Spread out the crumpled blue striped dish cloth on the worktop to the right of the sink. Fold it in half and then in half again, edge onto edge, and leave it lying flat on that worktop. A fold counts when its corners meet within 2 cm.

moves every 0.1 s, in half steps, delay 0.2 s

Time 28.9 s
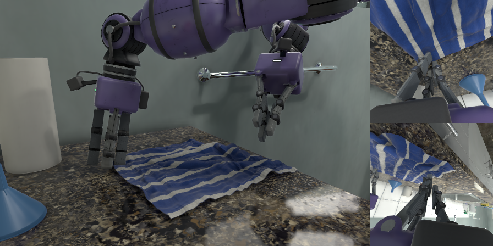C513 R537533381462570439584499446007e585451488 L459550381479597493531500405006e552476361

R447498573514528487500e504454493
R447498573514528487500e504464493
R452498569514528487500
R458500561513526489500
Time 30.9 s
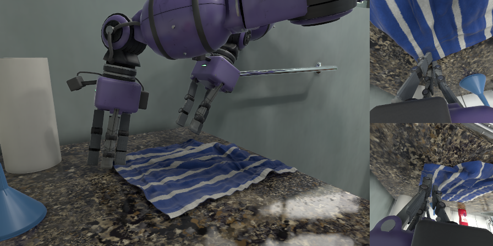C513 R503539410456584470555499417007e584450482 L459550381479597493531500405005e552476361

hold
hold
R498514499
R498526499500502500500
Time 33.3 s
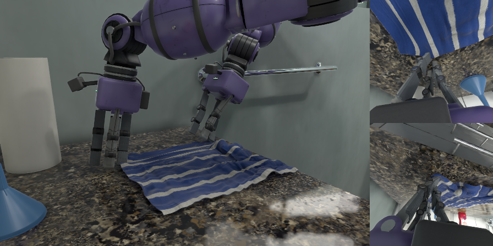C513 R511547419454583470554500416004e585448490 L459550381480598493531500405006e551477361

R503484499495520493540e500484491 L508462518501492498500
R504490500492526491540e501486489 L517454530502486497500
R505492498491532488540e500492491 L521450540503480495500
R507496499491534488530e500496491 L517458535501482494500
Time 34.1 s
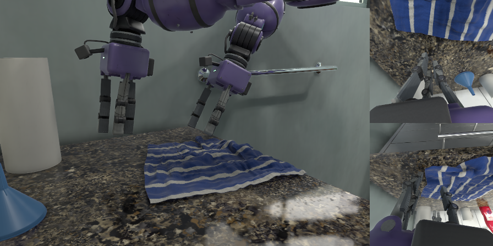C513 R513543419456587478520485403054e585444488 L463534390484598492545500411008e550470361

R507496499493532489500
R507496499491532488500
R507494499491534488500e499496490
R507496499491534488500
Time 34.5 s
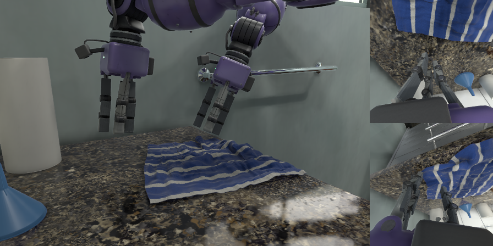C513 R514542419459590483493479403054e585443486 L463534390484598492546500411008e550470361

R507496499491532488500
R508496498491532488500
R505494498491534488500
R507496499491534488500e499496490
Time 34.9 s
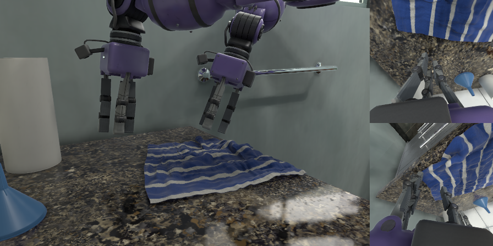C513 R516540418464592486467473410054e585443485 L463534390484598492546500411008e550470361

R508496498491532488500
R508494498493532489500
R507494499493534489500
R507496499491532488500
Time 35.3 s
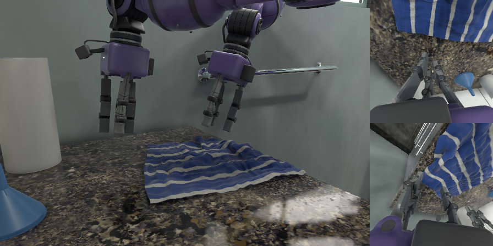C513 R518539418469594489442472423054e585443483 L463534390484598492546500411008e550470361

R507496499491532488500
R505496498491532488500
R505496498493528489500e501496494
R505498498495520493500
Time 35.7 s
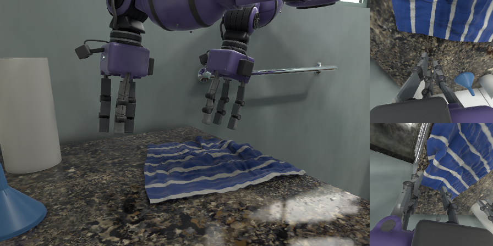C513 R519538418475596489423474443054e585443483 L463534390484598492546500411008e550470361

R503496499498514496500
hold
R500500500498502499500
hold
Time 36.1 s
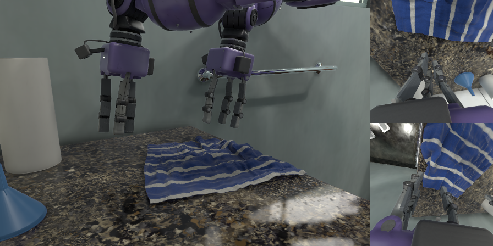C513 R520537418478597489414476455054e585443482 L463534390484598492546500411008e550470361

hold
R500512500503500495494
R502524501507500488500
R504536498509500484500
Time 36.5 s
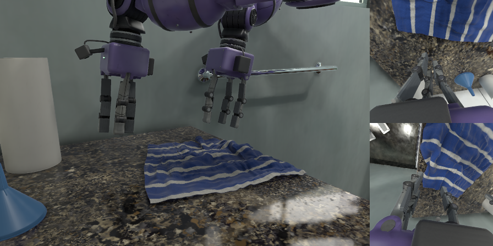C513 R520537418479597489413476456054e585443482 L463534390484598492546500411008e550470361

R501542498510500483500
R504544498507500488500
R501540498503500495500
R500534500
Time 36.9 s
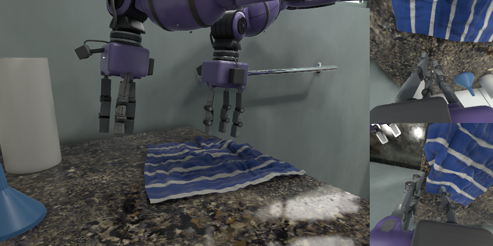C513 R521546418491600495411490455048e585452474 L463534390484598492546500411008e550470361

R500530500
R500524500
R500524500499500502488
R497522498
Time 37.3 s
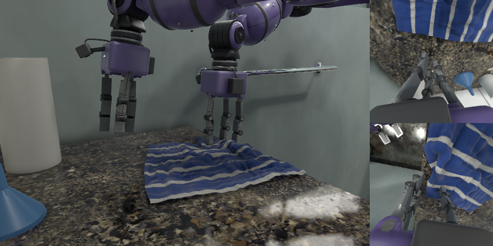C513 R521550418493600496411492455048e586458470 L463534390484598492546500411008e550470361

hold
hold
hold
hold
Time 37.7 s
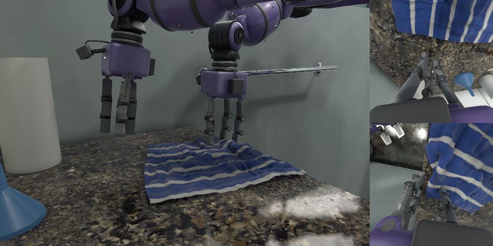C513 R521550418494600497411493455048e586459470 L464534390484598492546500411008e550470361

hold
hold
R491522495497500505486
hold
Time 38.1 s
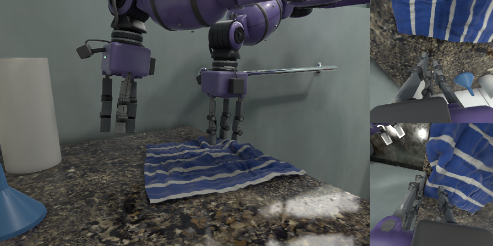C513 R522550418494600497411494455038e586459470 L464534390484598492546500411008e550470361

hold
hold
R490520494497500505490
R490520494497500505490
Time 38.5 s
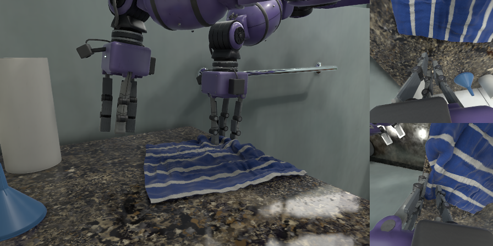C513 R522550418495600497411494455025e586459470 L464534390484598492546500411008e550470361

R493520496498500503494
hold
hold
hold
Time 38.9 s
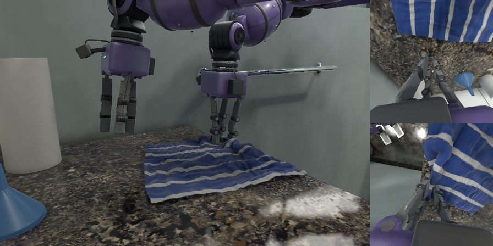C513 R521551418494600497411493455016e586459470 L464534390484598492546500411008e550470361

R497518498499498502500
hold
R498518499499500502494
R498518499500500500494
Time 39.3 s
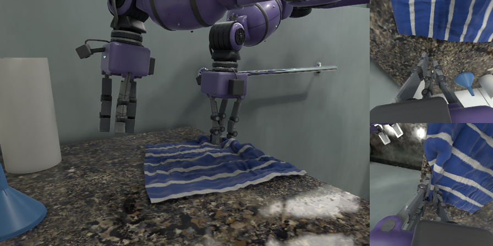C513 R521551418493600496411492455012e586459470 L464534390484598492546500411008e550470361

hold
R503516502500500500495
hold
hold
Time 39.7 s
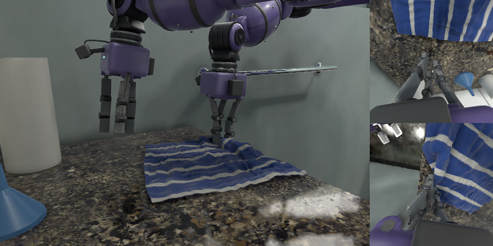C513 R520551417492600496411491455001e586459470 L463534390484598492546500411008e550470361

hold
hold
hold
hold
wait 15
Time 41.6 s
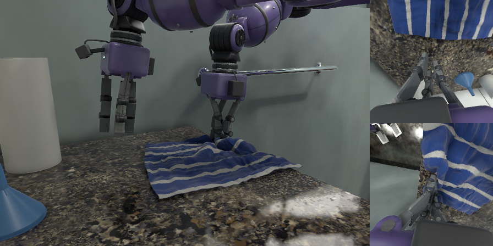C513 R520551417491600496411490455000e585459471 L463534390484598492546500411008e550470361

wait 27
R502506501
R498492499e499490493
R495476497500500500500
R490462494497500505500
R486462492494500510500
R480468491491500516500
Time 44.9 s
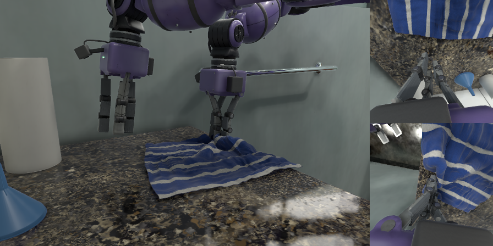C513 R519548417491600496411490455000e585457470 L463534390484598492546500411008e550470361

R480476491491500516500
R486486492493500512500
R492494493496500507500
hold
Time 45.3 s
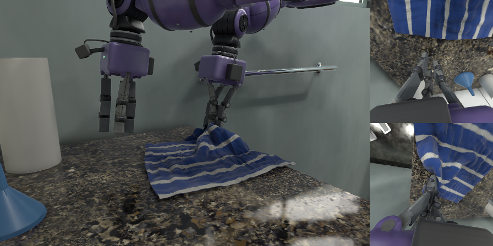C513 R516541415480598490413478456000e585451475 L463534390484598492546500411008e550470361

hold
hold
hold
R492496498497500505500
R483492493494500510500
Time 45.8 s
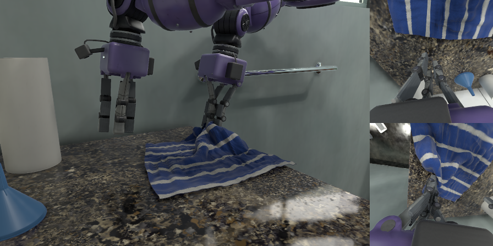C513 R515541414479597489414476456000e585450476 L463534390484598492546500411008e550470361

R473490487492500518500e500486504
R463492479488500525500e501488503
R458506476488500525500e499506497
R458522476487500523500e500524488
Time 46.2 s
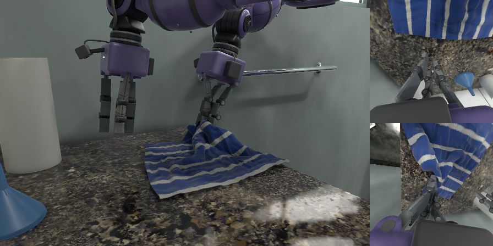C513 R510539412468593484417465457000e584448477 L463534390484598492546500411008e550470361

R470534481491500516500
R477530487494500510500
R489532491497500505500
R494528494499500502522
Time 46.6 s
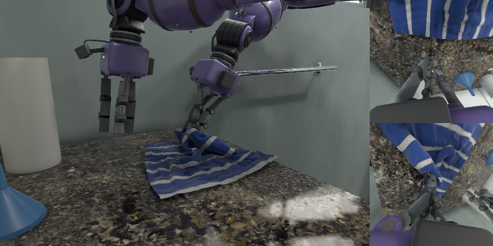C513 R502543408455587477423450461000e585452475 L463534390484598492546500411008e550470361

R497516498
hold
hold
hold
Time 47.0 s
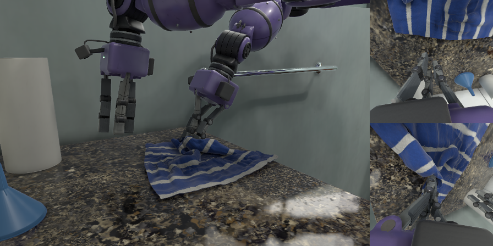C513 R501548407455586476423449461000e585458473 L463534390484598492546500411008e550470361

hold
hold
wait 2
R501502498e501512507
Re502528517
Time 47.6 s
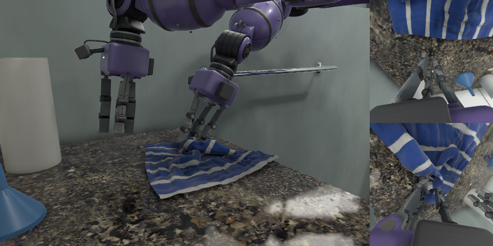C513 R501548407454586476424449461022e585457473 L463534390484598492546500411008e550470361

R500502500e504538521
Re505540519
Re507540516
R495502497499500502500e508538507
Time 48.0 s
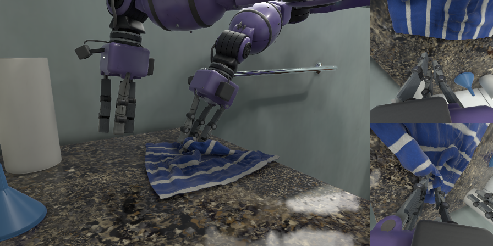C513 R501548407455586476424449461022e585462476 L463534390484598492546500411008e550470361

R480500491498500508500e507526492
R469500482494500510500
R463500477493500512500
R461494480495500513500
